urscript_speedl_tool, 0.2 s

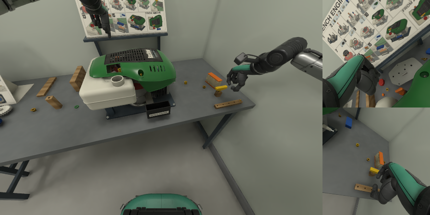R 328 319 408, 0 100 -4, 1 4 100, 8, tips 18 30 107, 18 64 108, 6 43 74, -9 40 66, -22 39 60. L -250 155 595, -12 98 18, 22 20 -96, 0, tips 21 -44 80, 17 -48 125, 6 -43 74, -10 -40 66, -22 -39 60. Base. Head 0 35. Camera 446, 0 75 66, 100 0 0

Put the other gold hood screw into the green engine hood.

speedl(in_tool([-0.148, 0.040, 0.083, -0.06, 0.01, 0.71]), a=5) # right
rq_move(232) # right
set_thumb([0.000, 0.000, 0.000]) # right
set_index([0.000, 0.000, 0.000]) # right
set_middle([0.000, 0.000, 0.000]) # right
set_ring([0.000, 0.000, 0.000]) # right
set_little([0.000, 0.000, 0.000]) # right
speedl(in_tool([0.000, 0.000, 0.000, 0.00, 0.00, 0.00]), a=5) # left
rq_move(255) # left
set_thumb([0.000, 0.000, 0.000]) # left
set_index([0.000, 0.000, 0.000]) # left
set_middle([0.000, 0.000, 0.000]) # left
set_ring([0.000, 0.000, 0.000]) # left
set_little([0.000, 0.000, 0.000]) # left
set_base([0.000, 0.000, 0.00])
set_head([0.00, 0.00])
